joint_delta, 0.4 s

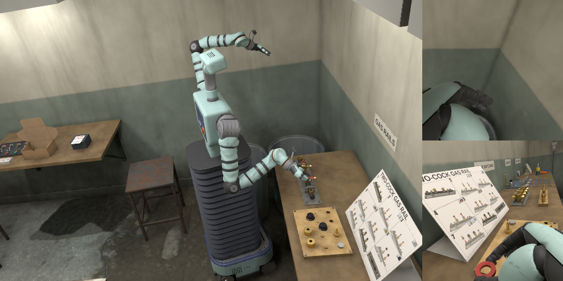R joints -13 16 1 129 -6 -97 150, 358 -427 133, 77 -19 -61, -23 -97 1, 10, tips 13 24 104, 12 56 105, 5 37 53. L joints 8 145 25 111 -82 65 -59, 426 237 598, 65 -54 -53, -41 -84 36, 81, tips 13 10 103, 18 -89 104, 3 -89 105. Torso joints 376. Base. Camera -292 -1665 1287, 12 84 -53, 96 -24 -16

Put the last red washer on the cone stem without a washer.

R557412386465393431544490t501512497i502488497m500500501 L500500500500500501499500 B500500500
